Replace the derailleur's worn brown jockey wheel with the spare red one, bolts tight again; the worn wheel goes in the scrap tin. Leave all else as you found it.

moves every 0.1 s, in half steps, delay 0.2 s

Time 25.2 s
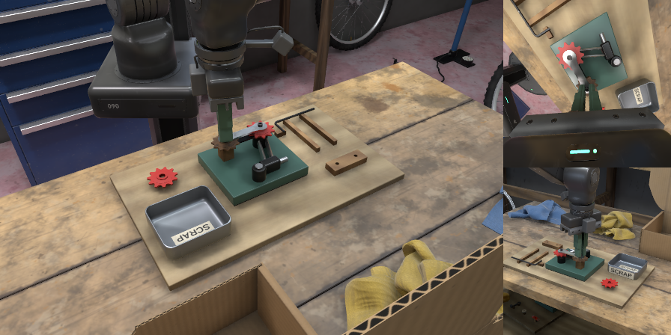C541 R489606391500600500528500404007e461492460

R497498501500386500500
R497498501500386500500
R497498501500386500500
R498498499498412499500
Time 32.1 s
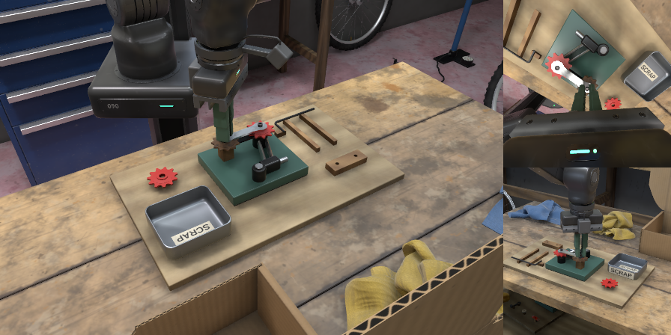C541 R488606391500600500484500401007e461492460

R499498502500386500500
R499498502501386498500
R499498502501386498500
R499498502500386500500
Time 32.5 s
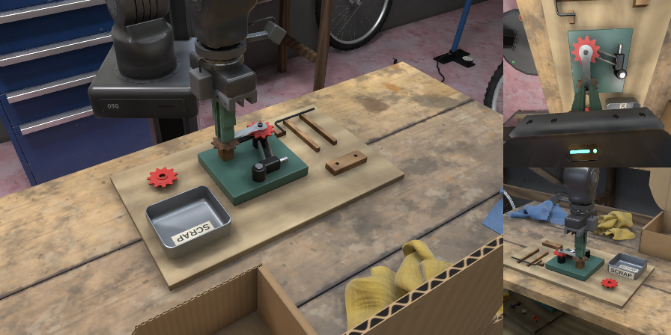C541 R488606391500600500565500424006e461492460

R499498502500386500500
R499498502500394500500
R499498502500434500500
hold
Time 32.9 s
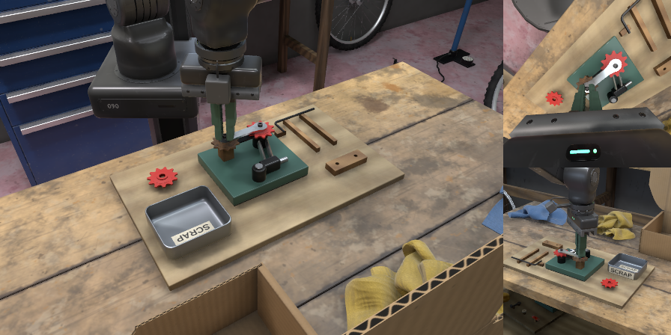C541 R488606391500600500600500501006e461492460

hold
hold
R499498502501500498510
R499498502501500498507
hold
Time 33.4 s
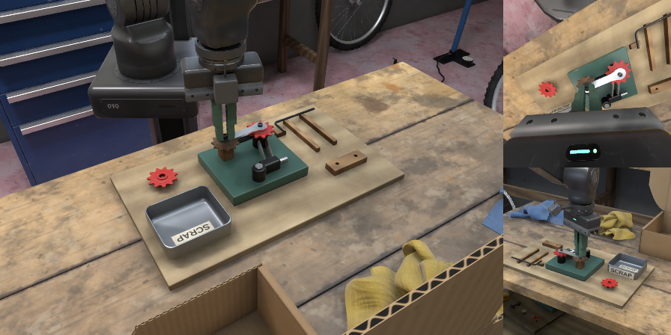C541 R488606391499600500598501520006e461492460

hold
R497498501500526500500
R497498501500572500500
R497498501500602500500
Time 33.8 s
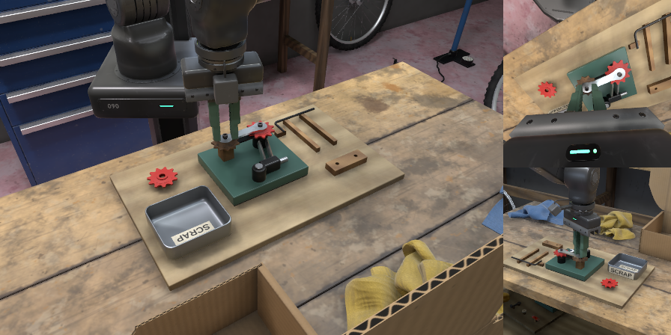C541 R489606391500600500598500520016e461492460

R499498504500612500500
R499498504499614502500
R499498502499614502500
R497500501500614500500
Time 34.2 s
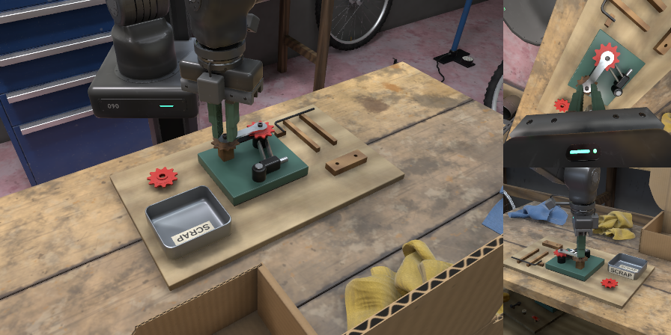C541 R488605391500600500593500463013e461492460

R497500501500614500500
R499498502500614500500
R499498502500614500500
R497498501500614500500
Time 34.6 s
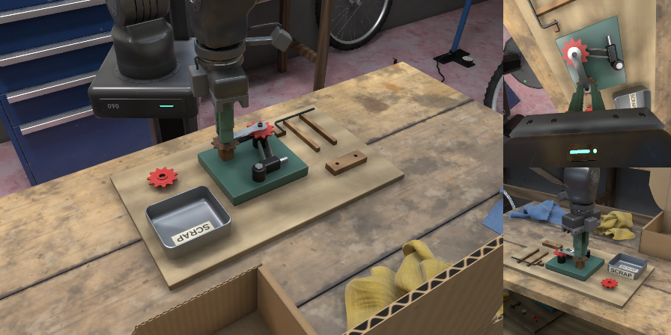C541 R488606391500600500521500402013e461492460

R497498501500614500500
R499498502500614500500
R499498502500614500500
R499500502500614500500
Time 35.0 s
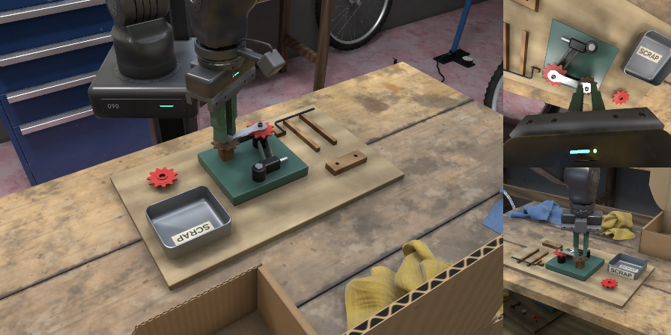C541 R488605391500600500438500421013e461492460

R497500501500614500500
R497498503500614500500
R499498504500614500500
R499498502500612500500
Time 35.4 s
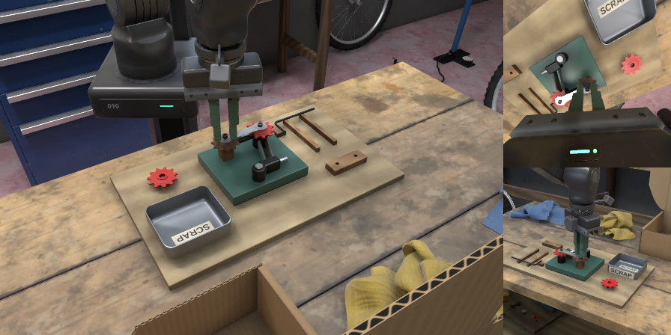C541 R488606391500600500400500497013e461492460

R499498502500612500500
R497498501500614500500
R497498501500614500500
R499498502500614500500
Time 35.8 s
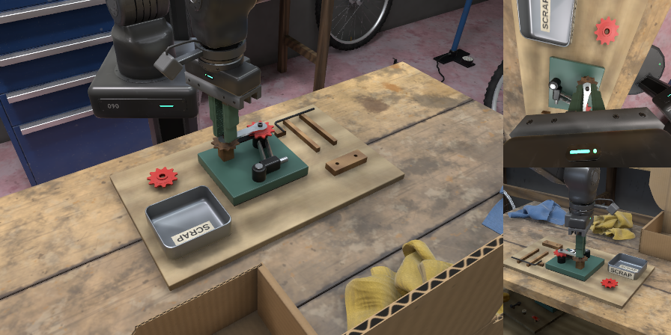C541 R488605391500600501433500574013e461492460

R499500502499614502500
R499500502499588502500
R499498502498542499500
hold
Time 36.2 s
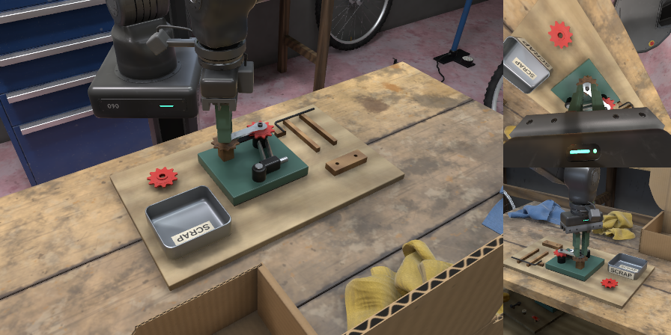C541 R488605391500600501503499600013e461492460

hold
hold
R497498501500500500486
hold
hold
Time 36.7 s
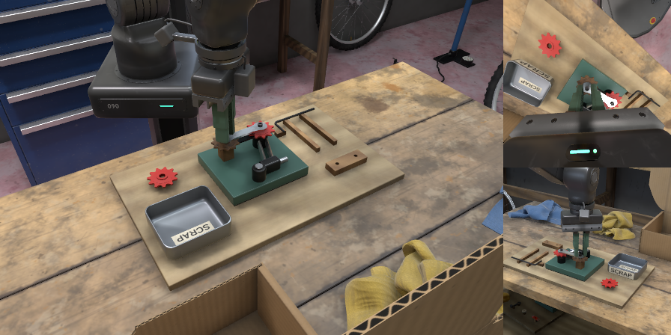C541 R488605391500600500532500595013e461491460

hold
hold
hold
R497500501500474500500
R497500501500428500500
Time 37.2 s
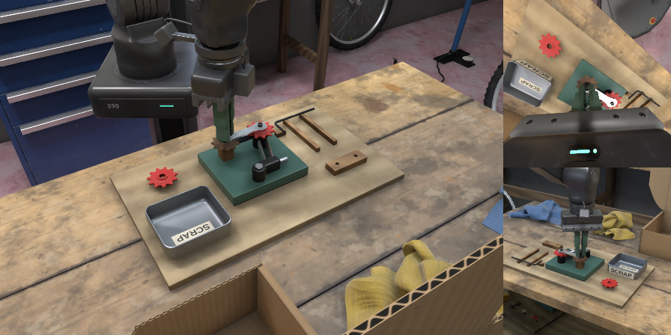C541 R488605391500600500532500595006e461491460

R497500501500396500500
R497500501500386500500
R497500501500386500500
R497500501500386500500
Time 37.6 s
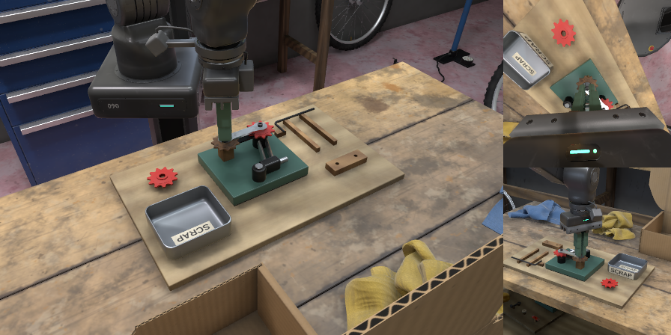C541 R488605391500600500485500599006e461491460

R497500501500386500500
R497500501500388500500
R497500501500388500500
R497500501500386500500
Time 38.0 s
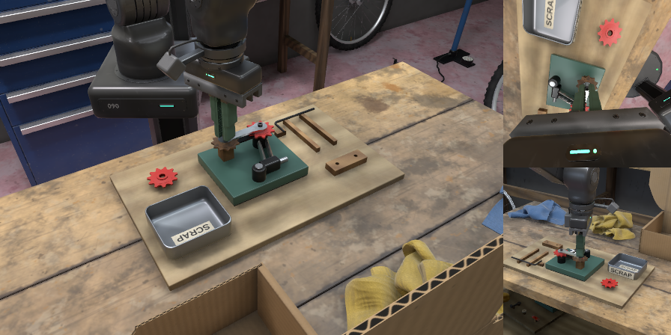C541 R488605391500600500415500552006e461491460

R497500501500386500500
R497500501500386500500
R497500501500386500500
R497500501500386500500
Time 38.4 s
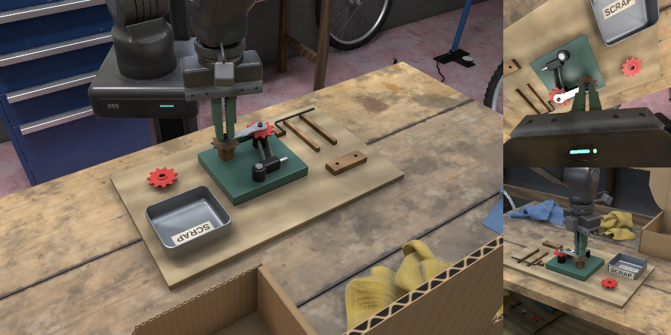C541 R488605391500600500405500469006e461491460

R499500502500386500500
R499500502500386500500
R499500502500386500500
R499500502498386499500
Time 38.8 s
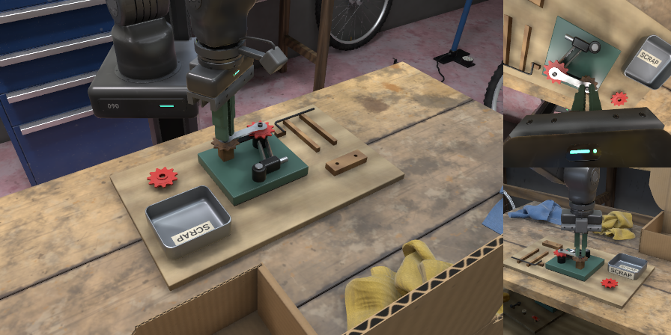C541 R488605391500600500463500407006e461491460

R499500502500386500500
R499500502500386500500
R497500501501386498500
R497500501501386498500
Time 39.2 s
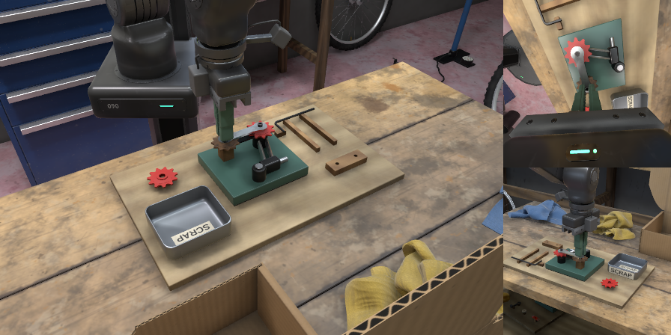C541 R488605391499600500548500412006e461491460

R499500502500386500500
R499500502500386500500
R499498502500412500500
R497496501500460500500
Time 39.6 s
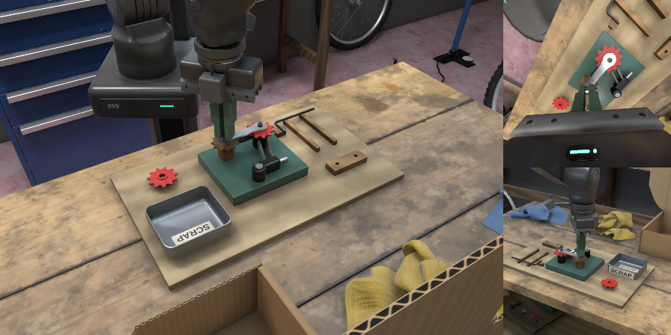C541 R488605391500600500598500480006e461491460

R497494501
hold
R499498502498500499500
R499498502
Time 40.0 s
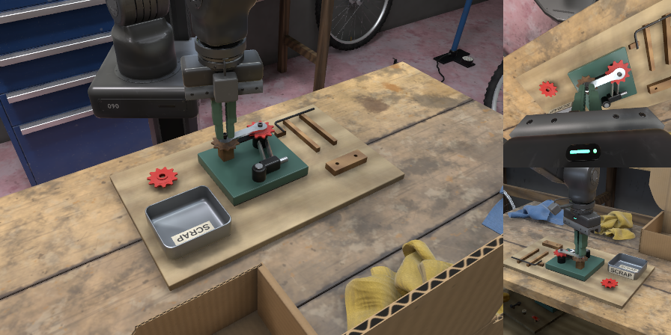C541 R488605391499600500598500520006e461491460

hold
R497494501
R497488501
R501478503500502500500
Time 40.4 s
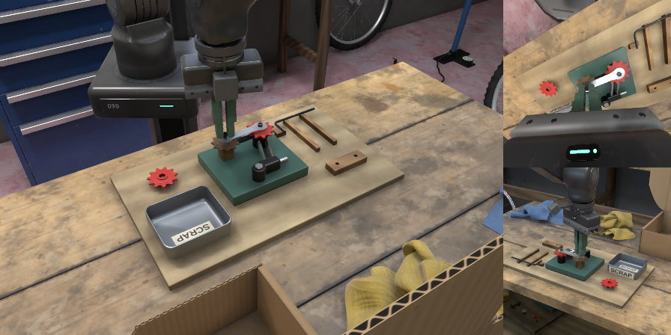C541 R488605391500600500598500520006e461491461

R510472502500506500500
R530472501500524500500
R555478498501556498500
R567486499501580498500
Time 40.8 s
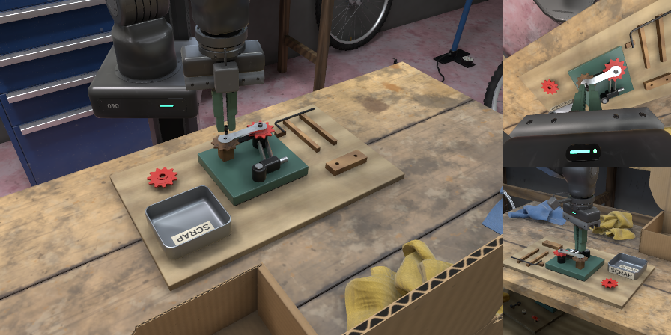C541 R489600391500600500598500518006e460490462

R565494500500592500500
R556496501500598500500
R549498500500602500500
R548498499500602500500
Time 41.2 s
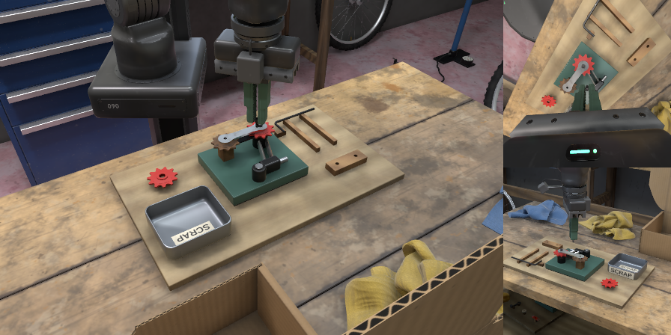C541 R503597390500600500593500464006e466492462

R546498499500600500500
R545500501501600498500
R545498501499600497500
R546500499498600499500
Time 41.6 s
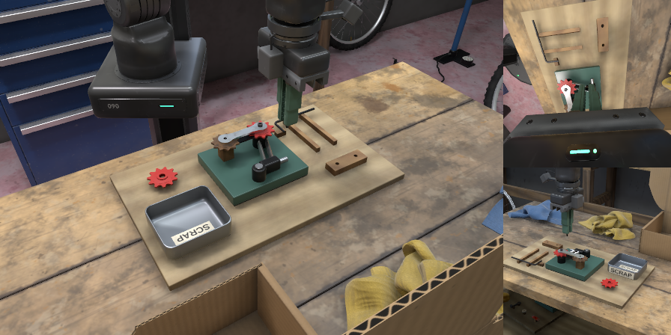C541 R514597390499600500541501409006e471495460

R548502499500602500500
R551514501500600500500
R549528500500600500500
R540542501501586498500
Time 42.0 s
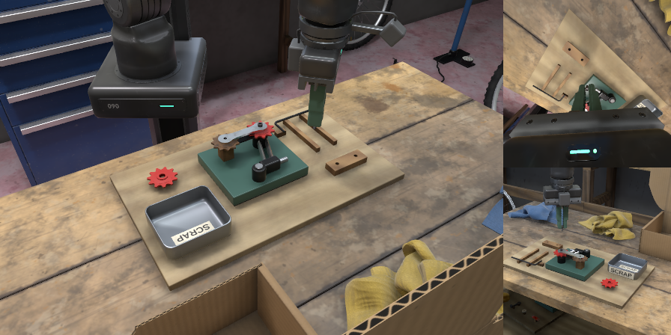C541 R525598389500600500466500406006e477499458

R523550501501560498500
R510546502498536499500
R502534501498516499500
R499518502
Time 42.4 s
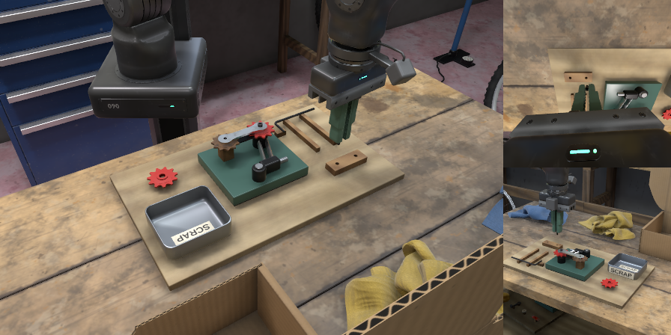C541 R534607389500600501417500444006e485505455

R497506501500500500500
hold
hold
hold
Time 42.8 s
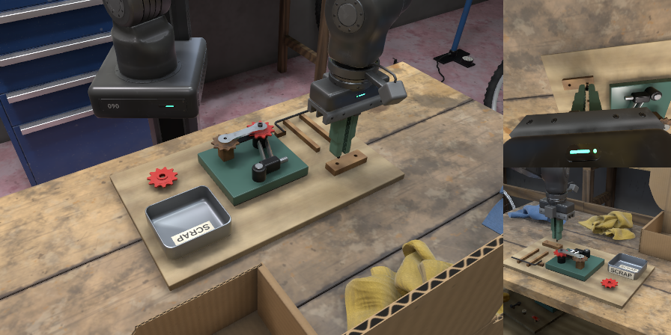C541 R534612389500600500413500450006e486506454

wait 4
R499500504
R497504503
R497506501
R497508501
R497510501
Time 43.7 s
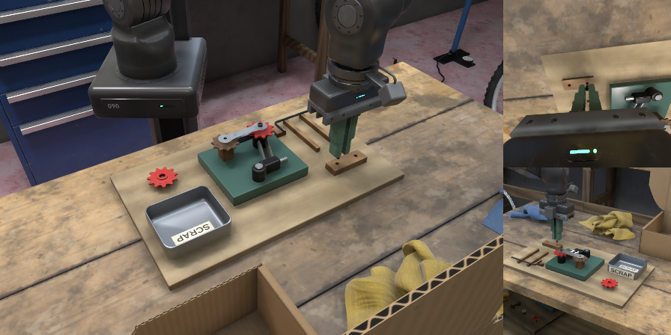C541 R534613389500600500414500450006e487507454

R497510501
R499508502
R499508504
R499510504
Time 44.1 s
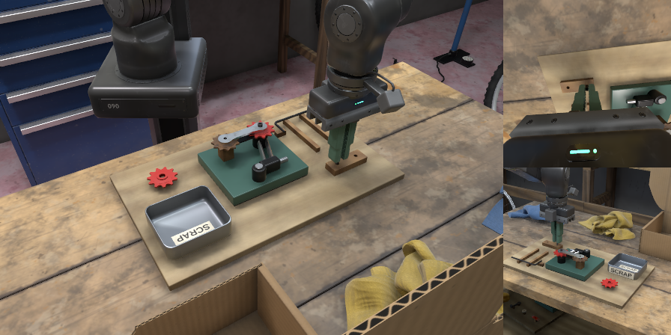C541 R534615389500600500414500450006e487508453

R497510501
R497506501
hold
hold
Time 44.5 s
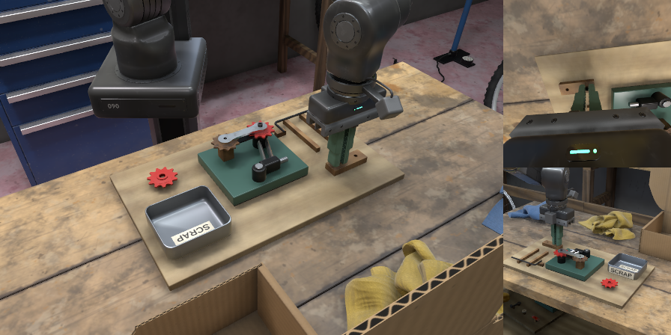C541 R534618389500600500414500450006e488508452

R499500502500500500520
hold
hold
hold
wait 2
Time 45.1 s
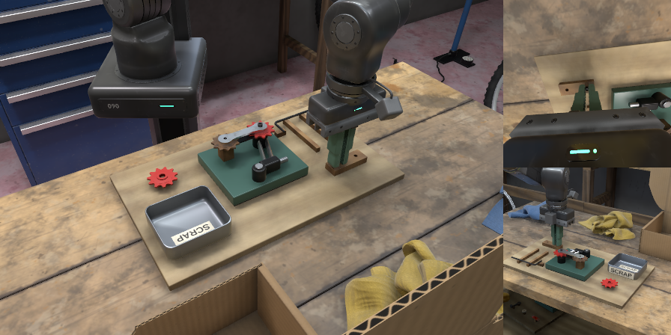C541 R534617389500600500414500450014e488509452

R497490501
R497478501
R497458503500490500500
R494438504500472500500
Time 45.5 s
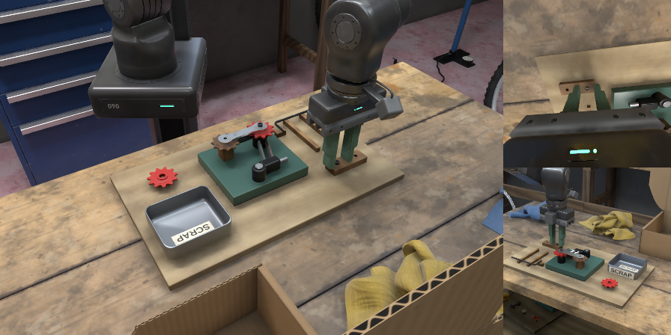C541 R534617389500600500414500450026e488508452

R479430505500450500500
R457436506500426500500
R438454510500412500500
R430476513500408500500
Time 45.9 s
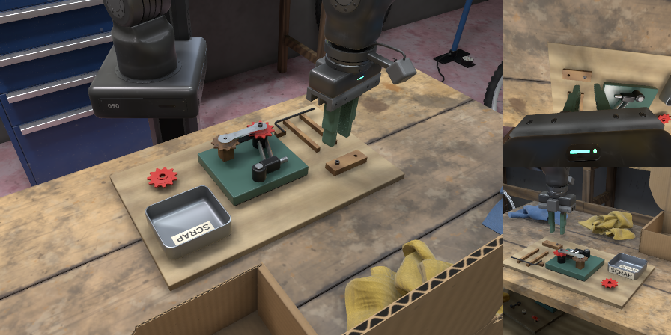C541 R531604390500600500432500427026e484504456

R428490513500406500500
R427496512500406500500
R424498513500412500500
R419500515500420500500
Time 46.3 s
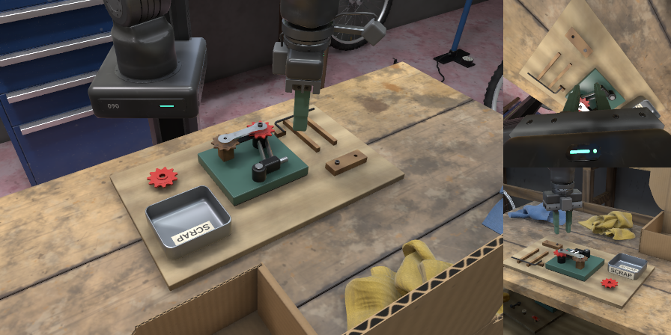C541 R516599392500600500496500400026e473496460

R426502514500438500500
R440504511499460502500
R458508507499480502500
R476512506
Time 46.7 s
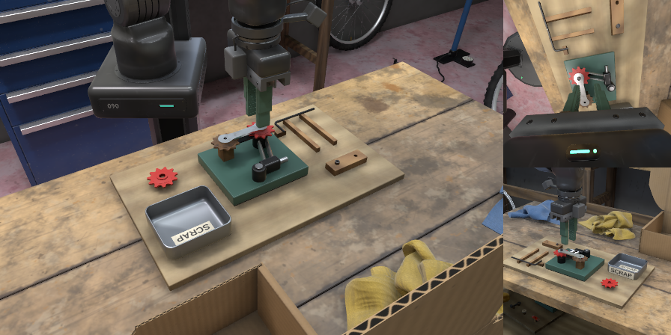C541 R500600394501600500547500412026e464491463

R488512502500498500500
hold
hold
hold
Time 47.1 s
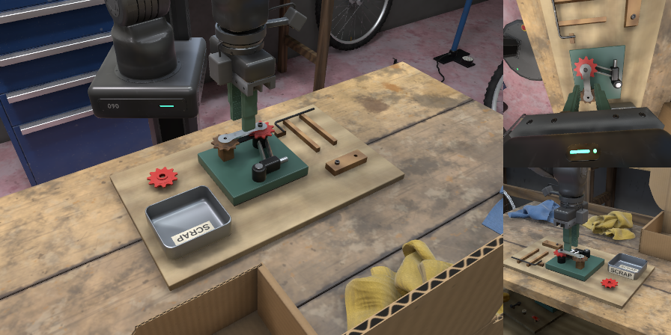C541 R495602395500600500553500415026e462490464

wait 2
R499510504
R499522504
R499522502
R499516502
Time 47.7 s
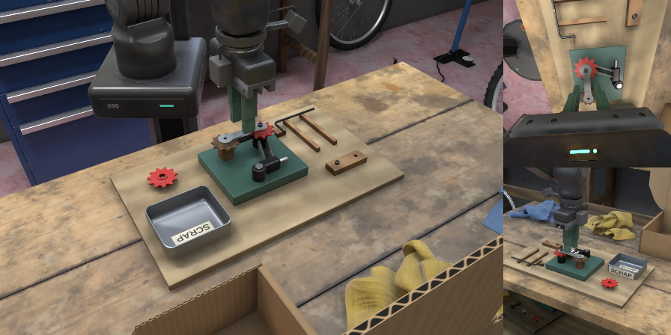C541 R495604395500600500553500415026e463491463

R497508501
hold
hold
R499498502
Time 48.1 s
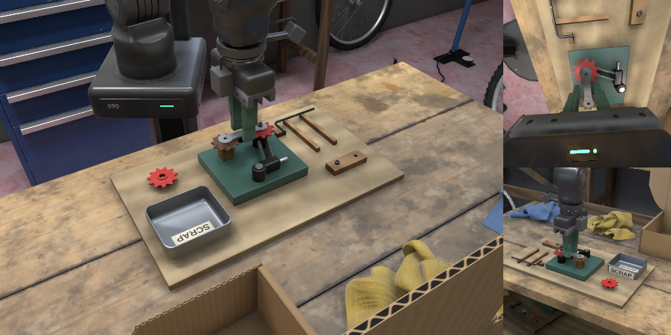C541 R495607395500600500553500415026e464492462

hold
hold
R497498501500502500474
hold
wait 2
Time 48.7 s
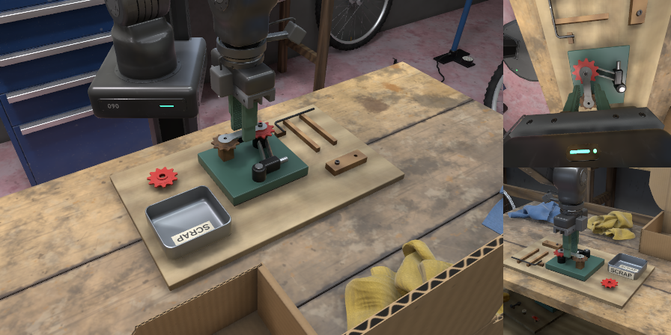C541 R495607395500600500552500414026e464492461

hold
hold
R499498504500508500500
R495498507500522500500
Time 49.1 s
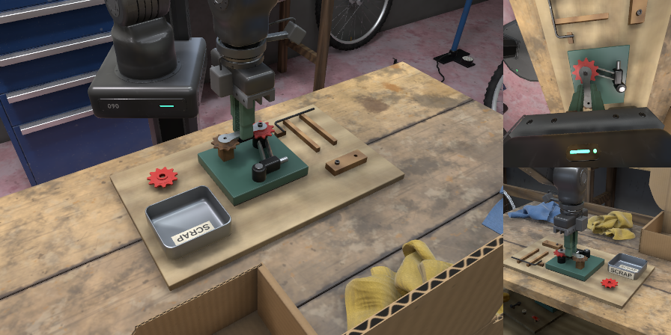C541 R495607395500600500552500414013e464492461

R494500510500534500500
R493500512500538500500
R495498513500538500500
R497498514500536500500
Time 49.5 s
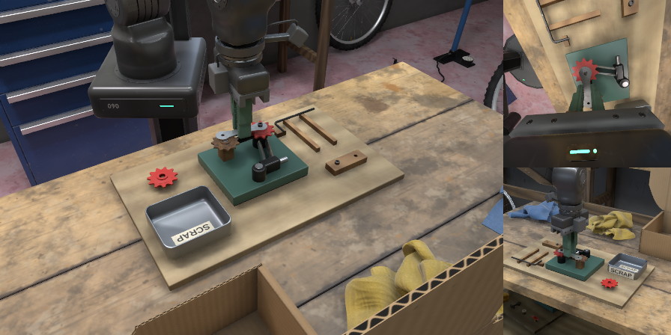C541 R495607397500600500535500406013e464491462

R497500512500536500500
R497500512500538500500
R497498512500538500500
R499498513500536500500
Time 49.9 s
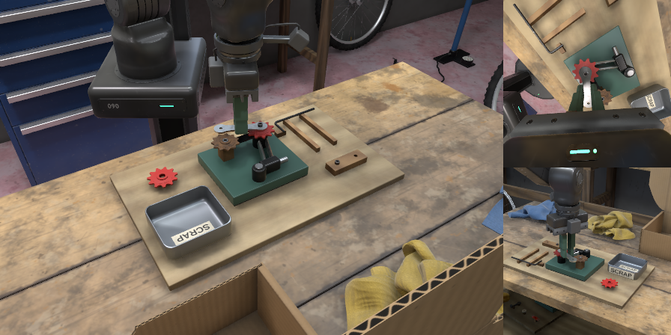C541 R494607399500600500510500401013e463491464

R500500511500536500500
R500500511500538500500
R502498512500538500500
R502498512500536500500
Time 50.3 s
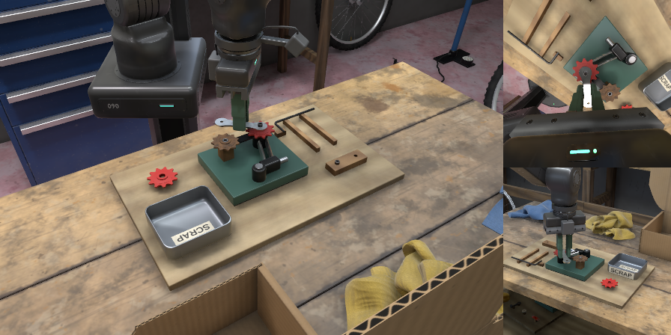C541 R494607401500600500478500403013e463490465

R501500509500528500500
hold
hold
R499498502500500500500
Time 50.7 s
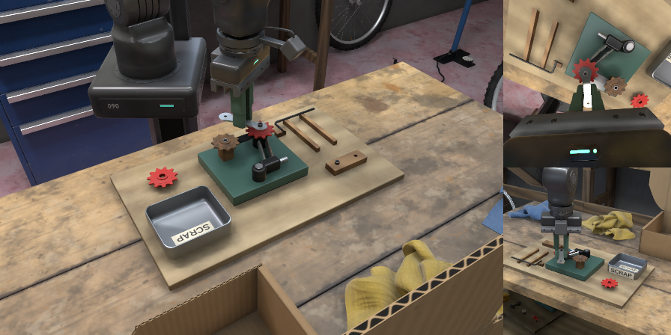C541 R495607403500600500455500410013e462489466

hold
hold
R497500501500500500540
R497500501500500500540
R497500501500500500540
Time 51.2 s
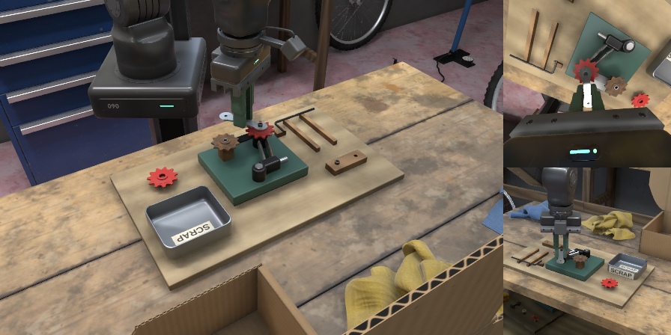C541 R495607403500600500455500411013e463489467

R497498501500500500539
hold
hold
hold
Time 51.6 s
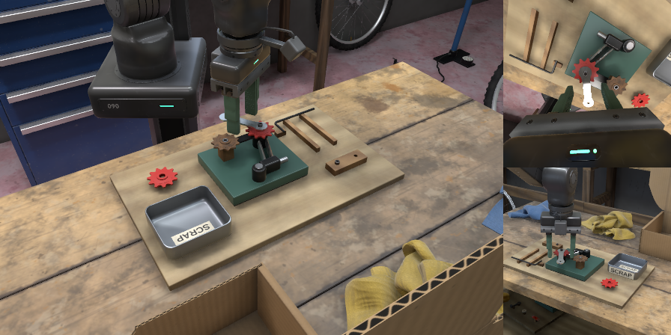C541 R495607403500600500455500411053e463489466

hold
R498494499
R498484499
R491478490498492499500
R481480471500478500500
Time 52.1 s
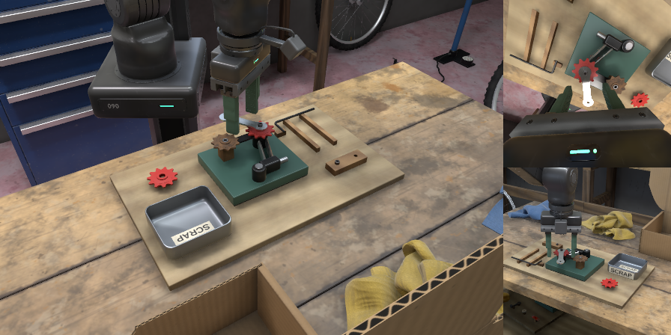C541 R495606403500600500455500411058e462489467

R473488455500470500500
R471500448500464500500
R475512460500470500500
R485522479500484500500
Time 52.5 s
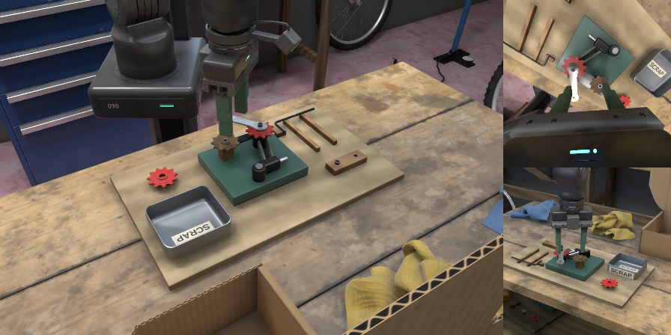C541 R491603395500600500472500404058e461489465

R492524493
R498520499
R499512502
hold
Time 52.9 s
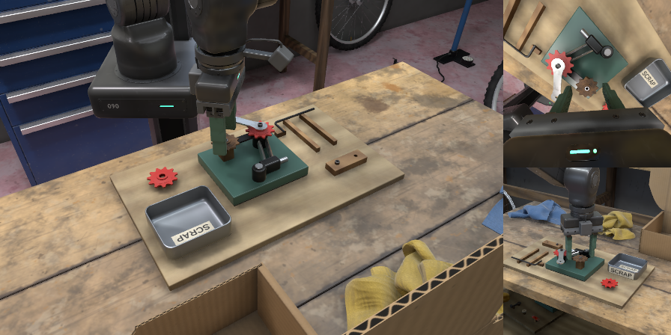C541 R488608391500600501482501402058e462492459

hold
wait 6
R497500501498500499460
R497500501498500499460
R499498502500500500460
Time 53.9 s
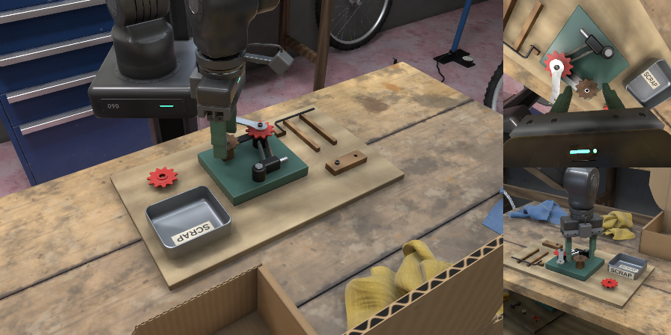C541 R488609391500600500482500402058e462493458

hold
R499498502500500500460
R497498501500500500490
R497492501500500500490
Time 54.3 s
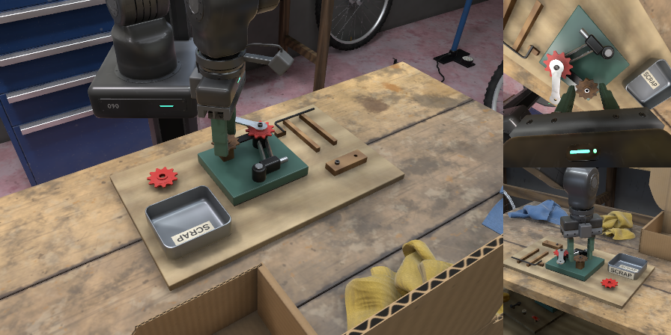C541 R488609391500600500482500402046e462493458

R499484502500500500490
R498474499
R495470491
R488472471500502500500
R479478444500504500500
